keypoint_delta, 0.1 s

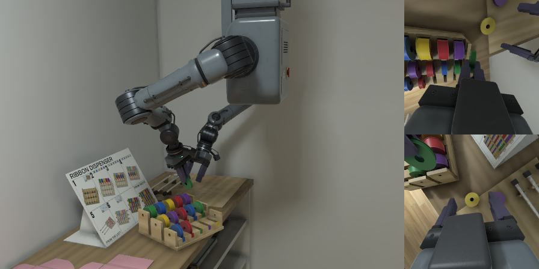R -59 543 1729, -39 84 -37, -69 0 72, 76. L -83 501 1586, 25 94 24, 67 -34 66, 12. Base. Camera 677, -1 20 98, 100 3 0

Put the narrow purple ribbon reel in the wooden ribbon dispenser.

R471504508527519526527520526 L515504466480510480495499495
